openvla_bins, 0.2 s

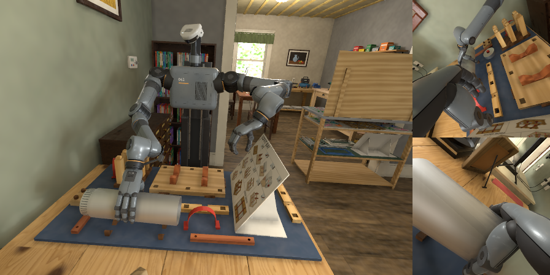R -254 251 728, -5 94 34, -4 34 -94, 96, tips 18 -6 123, 30 110 120, 6 104 125, -18 105 120. L 143 47 848, -6 94 33, 97 -3 26, 45, tips 17 -16 124, 26 -77 125, 6 -77 125, -15 -77 121. Base. Camera 1322, 5 -94 -34

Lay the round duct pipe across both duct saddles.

139 97 127 132 129 128 217 128 128 128 128 128 128 128 128 128 128 128 128 128 128 128 128 128 128 118 128 128 128 128 128 128 128 128 128 128 128 128 128 128 128
